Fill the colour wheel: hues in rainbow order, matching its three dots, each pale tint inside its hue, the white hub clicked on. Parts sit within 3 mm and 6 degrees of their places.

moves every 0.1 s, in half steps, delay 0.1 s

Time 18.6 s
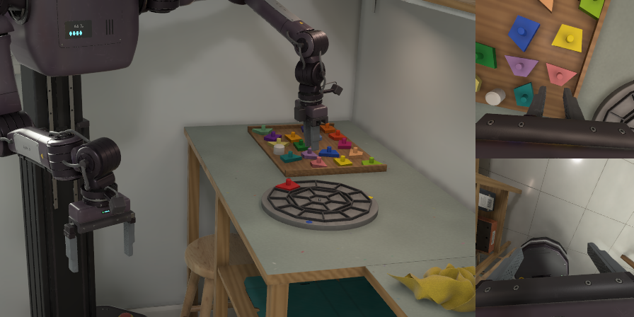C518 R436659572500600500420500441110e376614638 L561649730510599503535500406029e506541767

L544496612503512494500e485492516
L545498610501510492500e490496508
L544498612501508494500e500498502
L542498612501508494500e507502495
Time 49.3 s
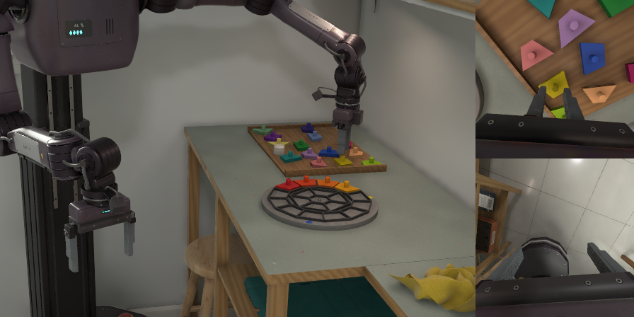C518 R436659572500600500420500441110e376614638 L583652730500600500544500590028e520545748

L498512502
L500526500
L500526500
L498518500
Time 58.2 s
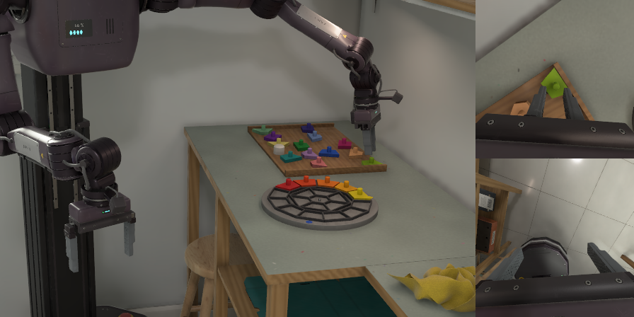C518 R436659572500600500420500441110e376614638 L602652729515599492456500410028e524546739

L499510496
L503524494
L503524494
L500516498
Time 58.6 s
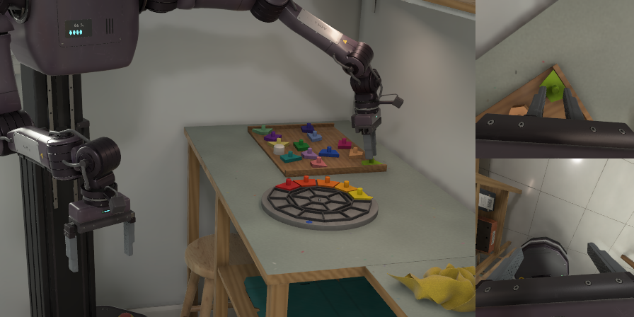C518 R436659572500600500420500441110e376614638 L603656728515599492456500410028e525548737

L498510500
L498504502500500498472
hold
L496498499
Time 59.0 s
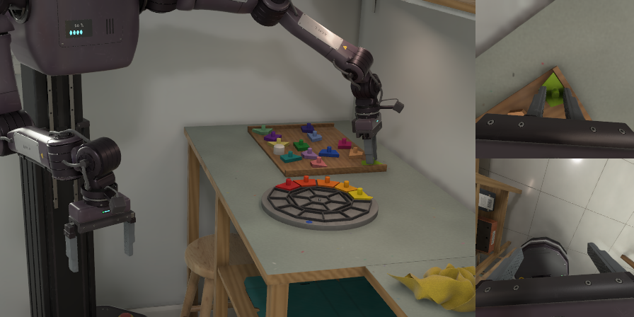C518 R436659572500600500420500441110e376614638 L603659728515599492456500410028e525550735

hold
hold
hold
L496492499
L496472499500498500500
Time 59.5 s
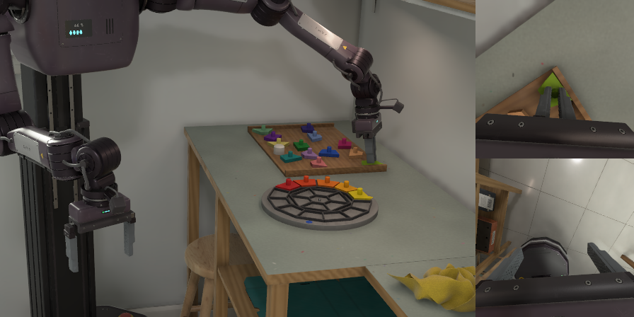C518 R436659572500600500420500441110e376614638 L603659728516598493456500410011e525550735

L495450495500496500500
L488444467498490500500
L477450437500484500500
L468470407502478500500
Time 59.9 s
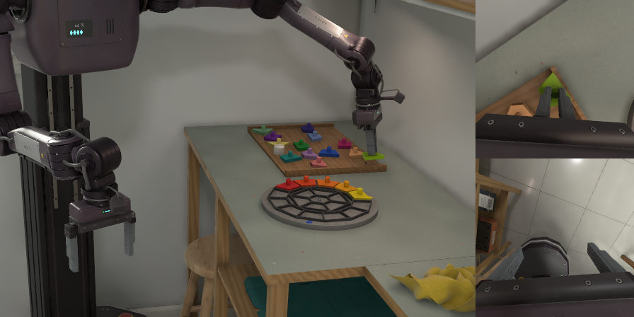C518 R436659572500600500420500441110e376614638 L603650725516598493459500409011e524545739

L466488388500474500500
L465498380500468500500
L463498379500462502500
L463498381500454500500
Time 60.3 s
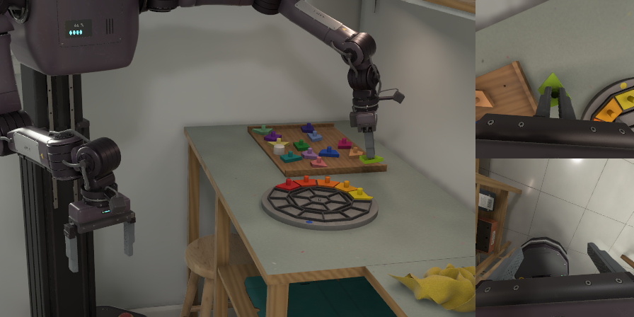C518 R436659572500600500420500441110e376614638 L596647702517598497479500402011e525544736

L463498383500444500500
L463498383500440500500
L464496386500440500500
L467498394500446500500
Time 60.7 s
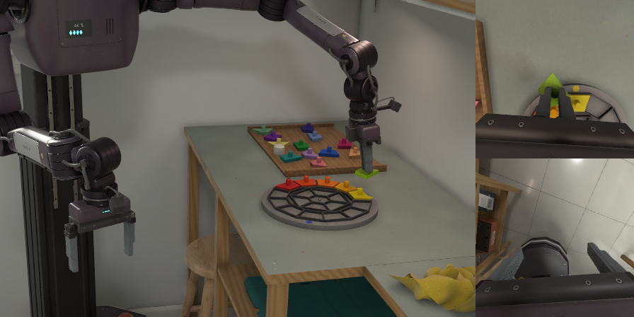C518 R436659572500600500420500441110e376614638 L588647675517599503519500402011e528546720

L470502407500456500500
L477510429500470498500
L481520448500480498500
L489526473
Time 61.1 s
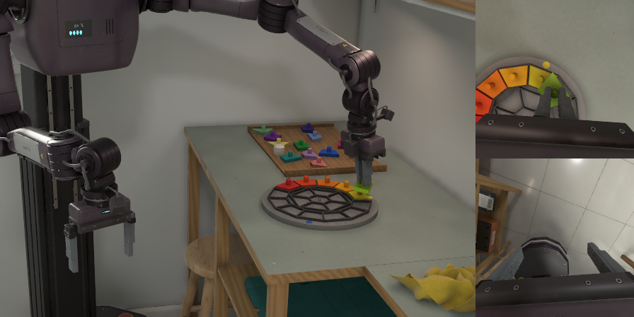C518 R436659572500600500420500441110e376614638 L582648654515598509550500414011e527551700

L495526493
L498516502
hold
hold
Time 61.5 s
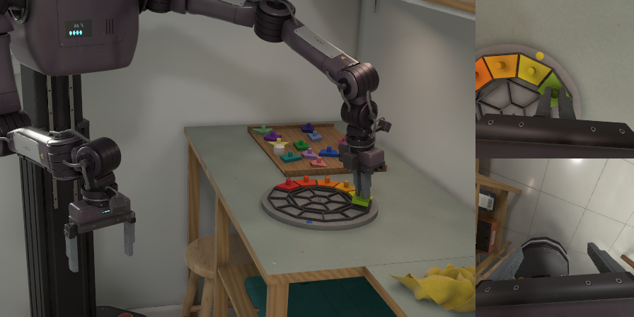C518 R436659572500600500420500441110e376614638 L581654650515598510554500416011e525555693

hold
L498500502
L498506502
L498508502
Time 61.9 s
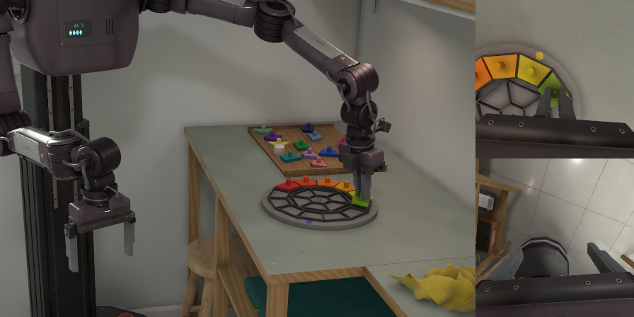C518 R436659572500600500420500441110e376614638 L582654650515598510554500416011e525555693

L498508502
L496508501
L496506501
hold
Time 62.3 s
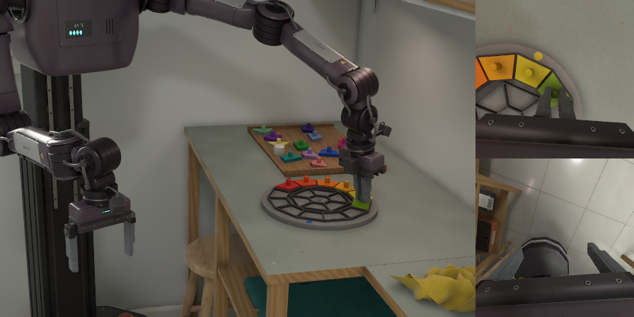C518 R436659572500600500420500441110e376614638 L582657650515598510554500416011e524556692

L496498501
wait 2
L496498501500498500517
hold
L496498501500500500500
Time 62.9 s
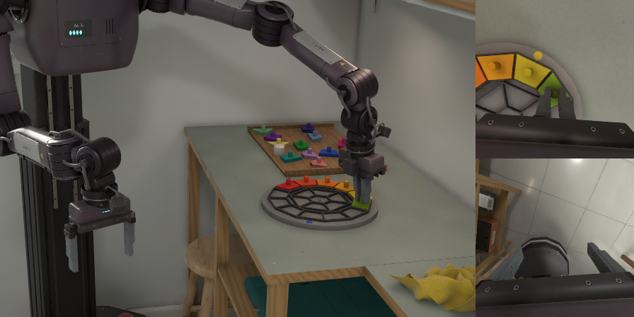C518 R436659572500600500420500441110e376614638 L582657650515598510555500416011e524557691

hold
hold
hold
hold
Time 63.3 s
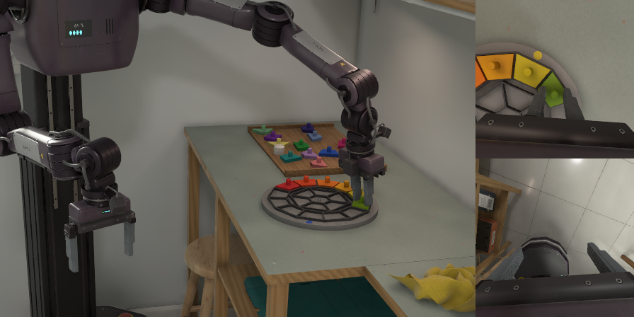C518 R436659572500600500420500441110e376614638 L582657650514598510554500416028e524557691

hold
L495484505
L495464507e508474514
L491456525
L485462556
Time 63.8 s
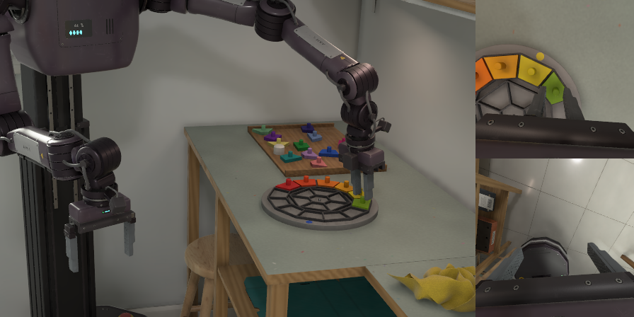C518 R436659572500600500420500441110e376614638 L581653651515598509554500416028e525554694

L478476585500500502500
L475490603497500504500
L473496611
L471498615497500504500
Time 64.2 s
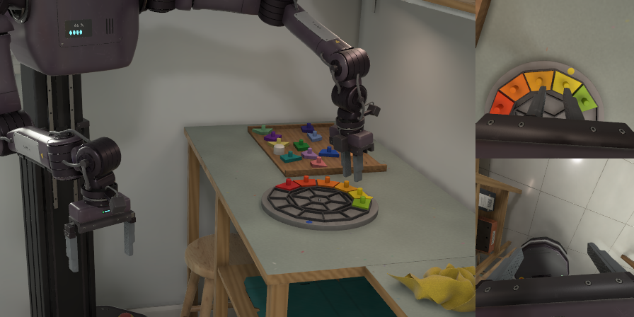C518 R436659572500600500420500441110e376613638 L577649671514599508554500416028e529548716

L471498613497500506500
L473498613
L473498615497500506500
L473498615497500506500
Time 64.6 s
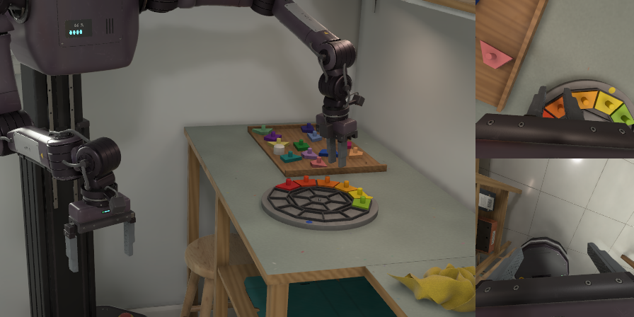C518 R436659572500600500420500441110e376613638 L572649696511599507554500416028e524545740

L471498615497500506500
L473498613497500506500
L473498613497500506500e456486561
Re503502496 L473498613497500506500e451490556
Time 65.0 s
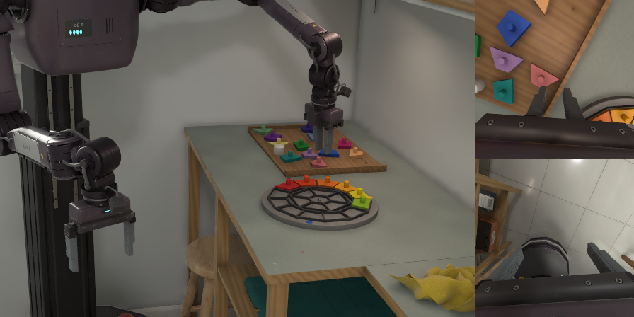C518 R436659572500600500420500441110e376613638 L566649722507600504554500416028e514541758

L473498613497500506500
L474498609497500504500
L472498605497500504500
L477498591497500504500
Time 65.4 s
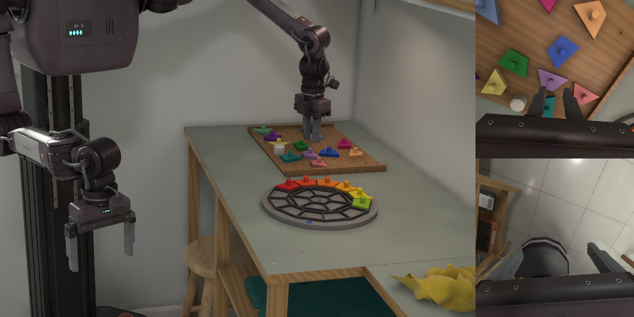C518 R436659572500600500420500441110e376614638 L561649747503600502554500416028e503538770

L481500578497500504500e479498516
L484504564
L487510548500500502500
L490516531
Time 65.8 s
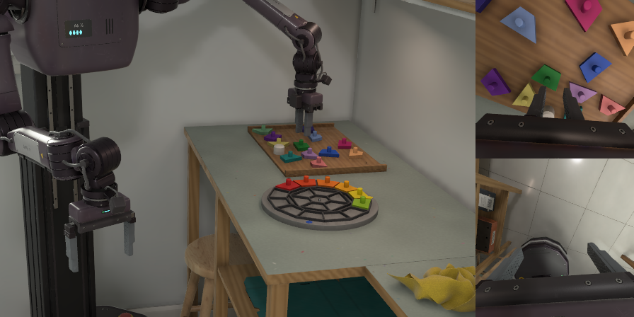C518 R436659572500600500420500441110e376614638 L557650763500600500554500416028e497536774

L495514517
hold
hold
hold
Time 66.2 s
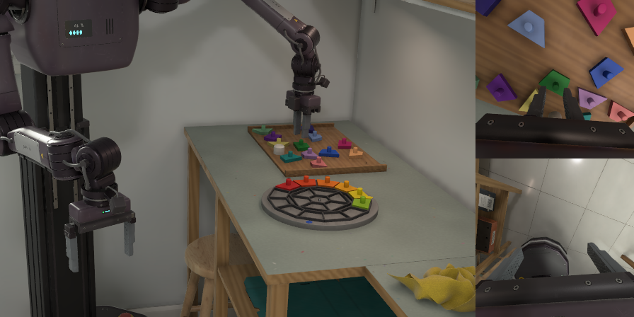C518 R436659572500600500420500441110e376614638 L556652766500600500554500416028e498536774

L498512500
L502524500
L502524498
L500518500
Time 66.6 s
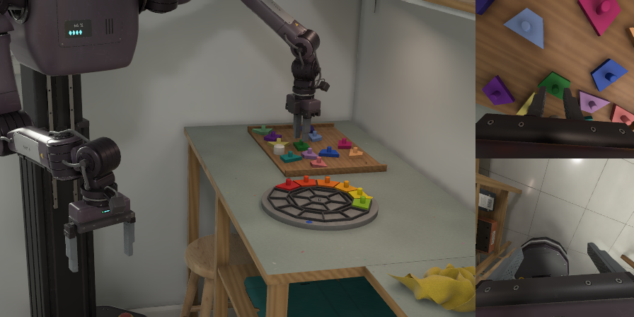C518 R436659572500600500420500441110e376614638 L557656767500600500554500416028e499537772

L496512499
L496506499500500500472
hold
hold
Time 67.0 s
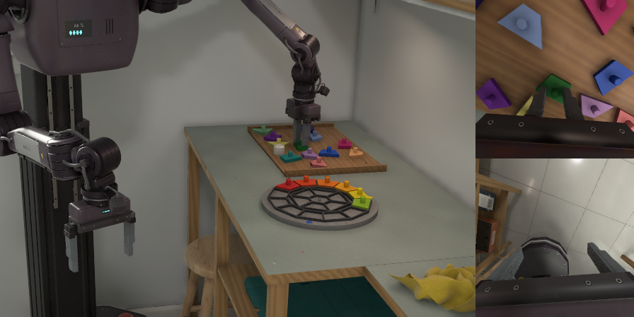C518 R436659572500600500420500441110e376614638 L557659766500600500554500416028e501538771

hold
hold
hold
hold
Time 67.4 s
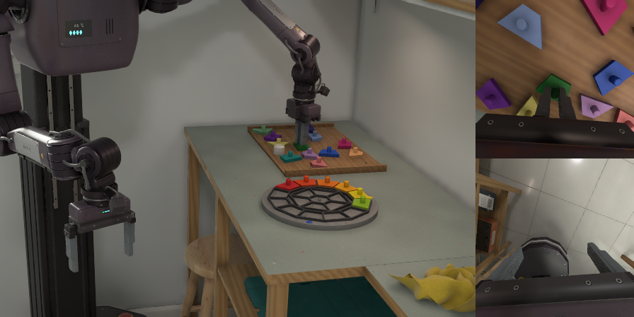C518 R436659572500600500420500441110e376614638 L557659766500600500554500416012e501538771

hold
L498494500
L498476500500498500500
L497454495500494500500
L499446471500480500500
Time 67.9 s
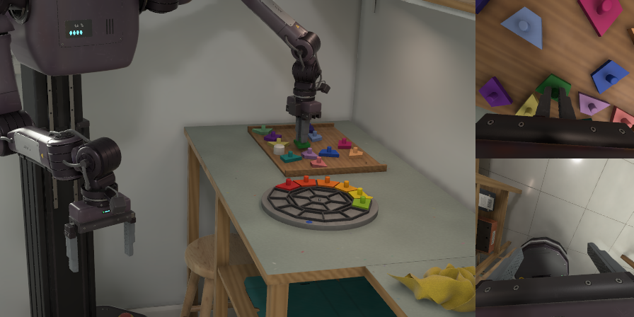C518 R436659572500600500420500441110e376614638 L557655766500600500555500417012e500537772

L504450444500464500500
L510468414500452500500e512518492
L514488391500446500500
L516496381500444500500
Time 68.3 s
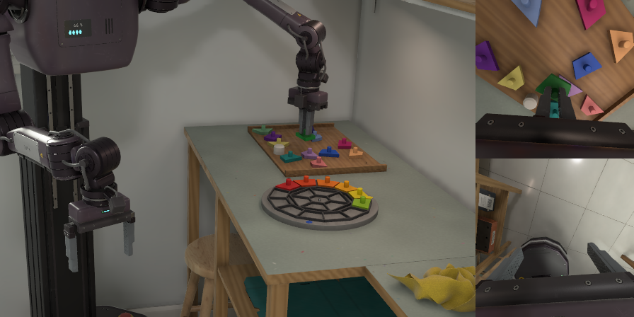C518 R436659572500600500420500441110e376614638 L559647751500600500577500437012e498537773

L514498383500444500500
L511498384500444500500
L512498382500444500500
L514498383500442500500
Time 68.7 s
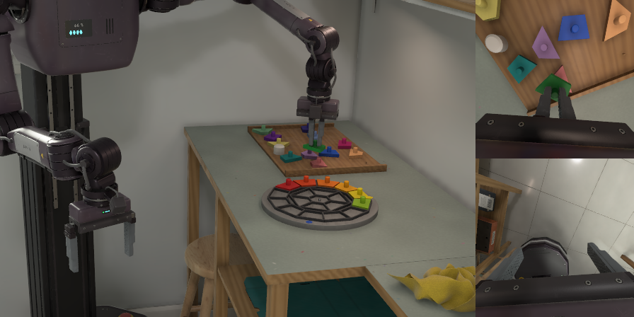C518 R436659572500600500420500441110e376613638 L563647725500600500597500475012e509541764

L514498383500442500500
L513498384500444500500
L514496383498444500500
L511496384498442498500e541506410
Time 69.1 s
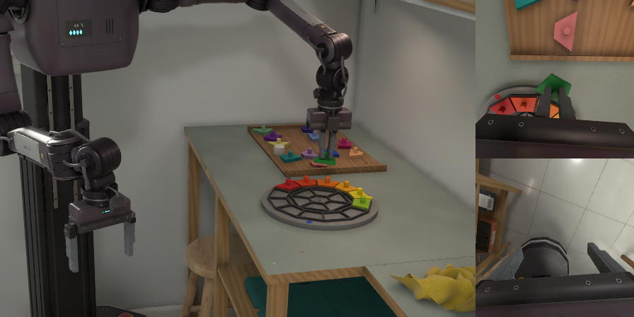C518 R436659572500600500420500441110e376614638 L566647698499600500598501519012e520543748

L511498384500442498500e537508399
L514496383500444500500e528512393
L514496383500444500500e518516390
L513498386500444498500e511516384
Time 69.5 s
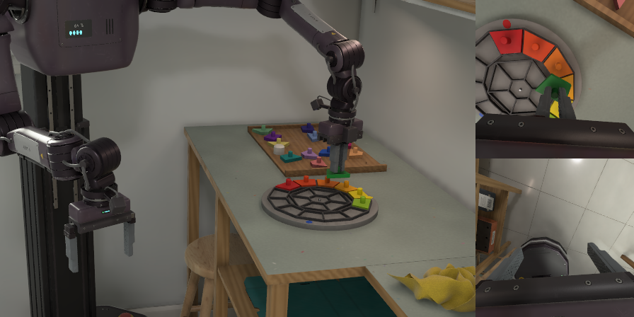C518 R436659572500600500420500441110e376614638 L570647672500600500581500559012e527545727

L512498390500446498500
L511498398498450500500
L508502414500458500500
L506512434500468498500
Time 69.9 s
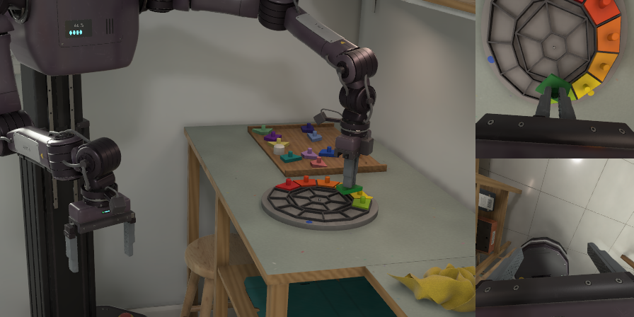C518 R436659572500600500420500441110e376613638 L573647648499600500551500586012e528549703

L502522454500478498500
L500526476498488498500
L497526493
L497514504
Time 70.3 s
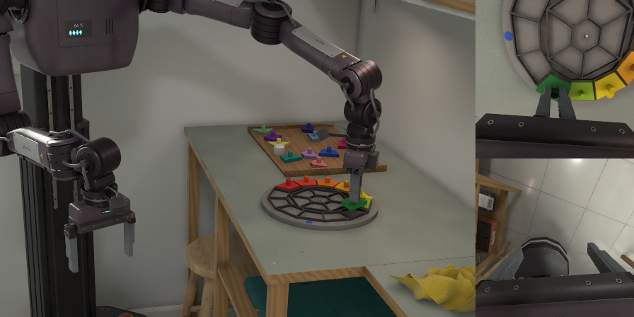C518 R436659572500600500420500441110e376613638 L574653638500600500539500592012e522554686

L495502505500500500500
hold
hold
hold
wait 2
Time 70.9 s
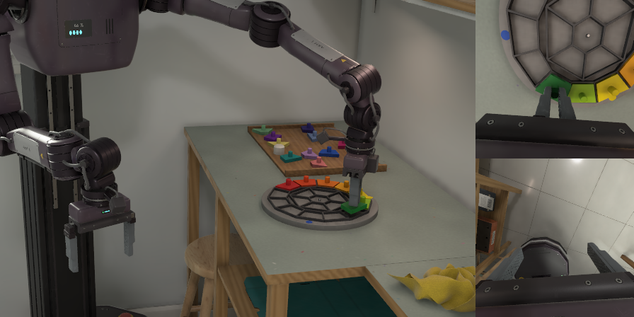C518 R436659572500600500420500441110e376613638 L574654639500600500538500592012e522556684

hold
L493496503
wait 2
L495502503
L495506503
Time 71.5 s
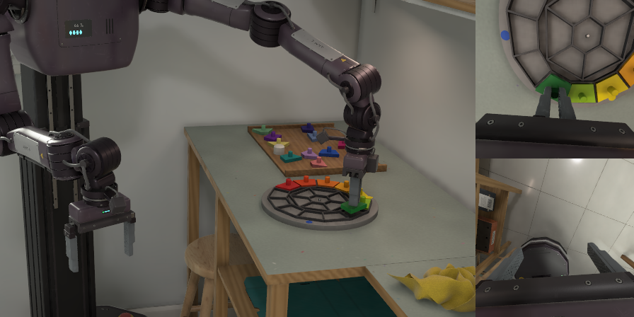C518 R436659572500600500420500441110e376613638 L574654639500600500538500592012e522556685

L496508501
L496508501
L493508503
L493506503
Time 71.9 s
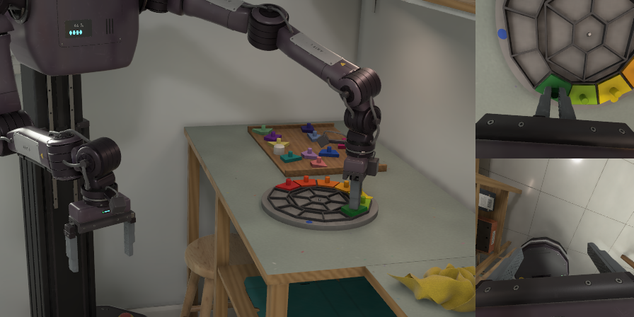C518 R436659572500600500420500441110e376613638 L574656639500600500539500592012e520558682

hold
hold
hold
L495498503500500500517
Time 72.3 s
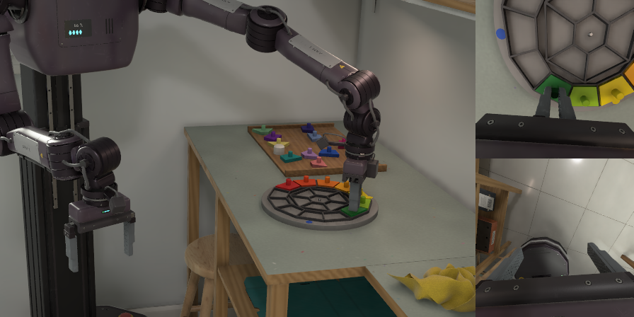C518 R436659572500600500420500441110e376613638 L574657639500600500538500592012e520558682

hold
hold
hold
hold
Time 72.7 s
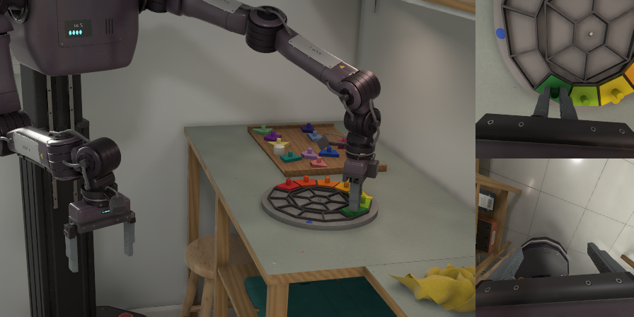C518 R436659572500600500420500441110e376613638 L574657639500600500538500592023e520559681

hold
L491484504
L491462506
L489454524500502500500
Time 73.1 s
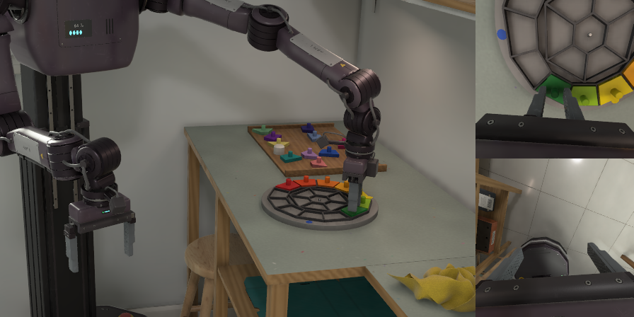C518 R436659572500600500420500441110e376613638 L574656639500600500539500592029e520558683

L480464553500506500500
L473476578500506500500
L468486596500508500500e517478615
L464496607500510502500e505480615
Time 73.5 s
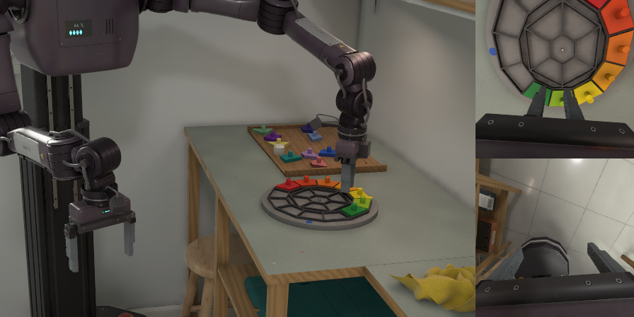C518 R436659572500600500420500441110e376613638 L570649652501600500542500591029e528551703

L463498609500510502500e494484611
L463498611500510500500e487484603
L463498609500510500500
L465498610500510502500
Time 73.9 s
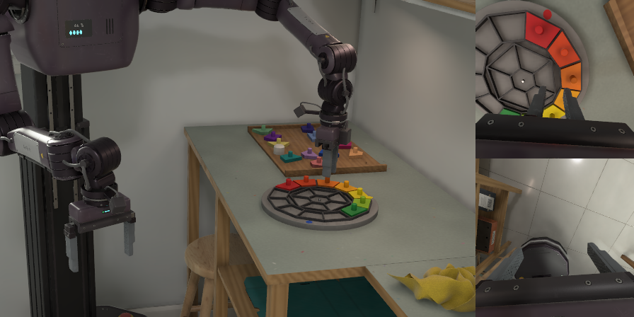C518 R436659572500600500420500441110e376614638 L563649677501600500549500587029e527547730

L465498611500510502500
L465498611502508500500
L465498610500508500500
L465498610500510500500
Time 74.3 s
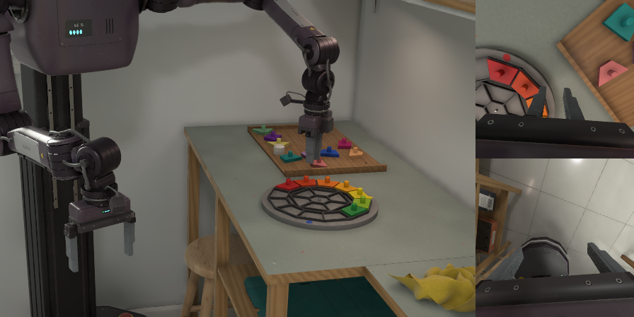C518 R436659572500600500420500441110e376613638 L556649702500600500555500584029e518543751

L466498608500510500500
L468498598500508500500e449484558
L471500588500506500500
L476502575500506500500
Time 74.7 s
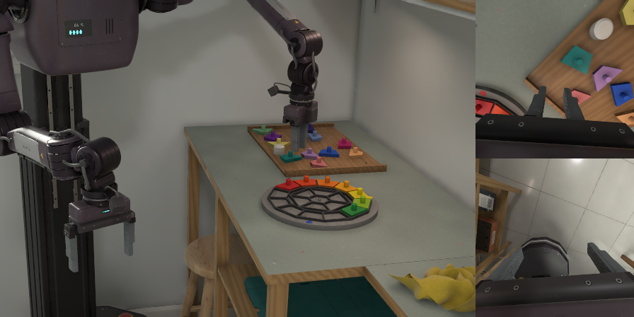C518 R436659572500600500420500441110e376613638 L549649725500600500561500580029e506538767

L478506565502506502500
L483510548500504500500
L490514533500502500500
L493512517500502500500
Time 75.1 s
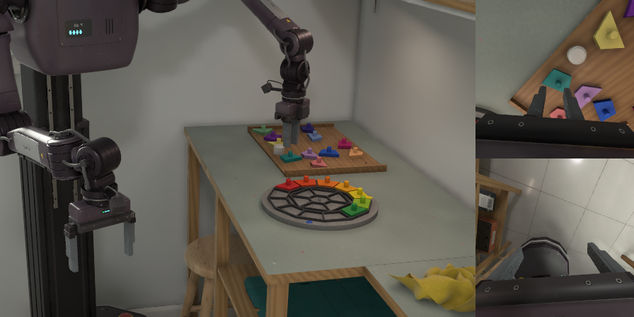C518 R436659572500600500420500441110e376613638 L545651737500600500564500577029e499534772

L497506508
hold
hold
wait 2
L498498498
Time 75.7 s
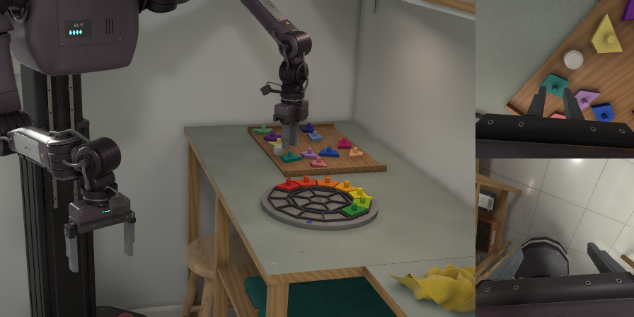C518 R436659572500600500420500441110e376613638 L545652739500600500564500577029e499534773

L500500498
L500500498
L498498500
hold
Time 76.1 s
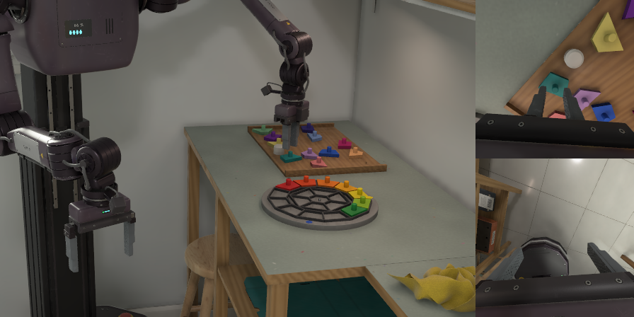C518 R436659572500600500420500441110e376613638 L545652739500600500564500577029e499534772

hold
L500512500
L502524498
L500524500
L500518502
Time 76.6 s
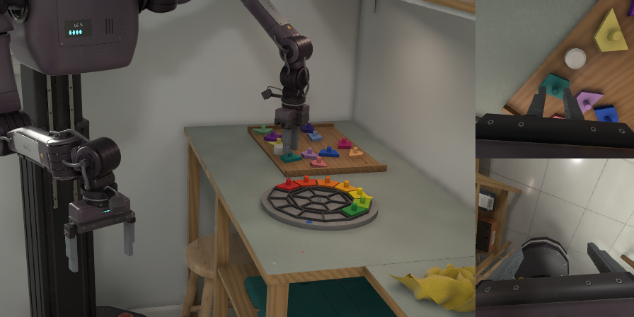C518 R436659572500600500420500441110e376613638 L546656738500600500564500577029e501535771

L496512499
L496506499500500500471
hold
hold
